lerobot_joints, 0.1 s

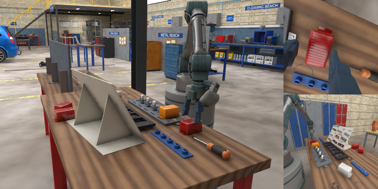R joints -53 36 97 0 47 53, 379 459 928, 1 0 -100, 0 100 0, 69. Torso joints 173. Base. Camera 1096 1183 1301, -50 -83 -25, -86 51 1
{"j1.pos": -52.9, "j2.pos": 36.0, "j3.pos": 96.9, "j4.pos": -0.5, "j5.pos": 46.6, "j6.pos": 53.0, "grip.pos": 77, "t1.pos": 173.1, "forward.pos": 0.0, "left.pos": 0.0, "turn_left.pos": 0.0}

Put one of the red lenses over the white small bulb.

{"j1.pos": -52.8, "j2.pos": 37.4, "j3.pos": 97.9, "j4.pos": -0.5, "j5.pos": 44.2, "j6.pos": 53.0, "grip.pos": 77, "t1.pos": 173.1, "forward.pos": 0.0, "left.pos": -0.2, "turn_left.pos": 0.0}
